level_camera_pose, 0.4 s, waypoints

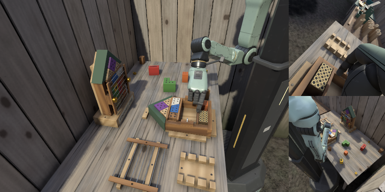R 206 512 604, 0 100 0, -30 0 -95, 45, tips 20 12 149, 19 100 150, 8 52 89, -13 48 80. Base. Camera 637, -6 59 80, 99 10 0
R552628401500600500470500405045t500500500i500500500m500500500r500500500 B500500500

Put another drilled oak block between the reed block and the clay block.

R542625427500600501462501407039t500504500i500493500m500500501r500500501
